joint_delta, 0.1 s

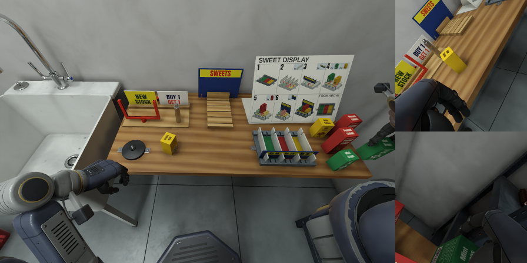R joints 94 98 -106 80 63 -73 91, 323 -687 145, 0 -1 -100, -13 -99 1, 45, tips 15 15 124, 24 75 125, 7 76 125, -9 40 60, -21 40 55. L joints 31 3 -7 133 36 -112 -42, 332 199 103, 1 0 -100, -77 64 0, 14, tips 15 -32 124, 24 -61 126, 7 -60 125, -10 -40 66, -22 -40 59. Torso joints 540. Base. Camera 107 -14 614, 61 -10 -78, -16 -99 0

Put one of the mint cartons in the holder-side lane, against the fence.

R511531534566520446528485t501512499i499494499m500494499r500501497l500500499 L500498500499500502498500r500500500l500500500 B500500500
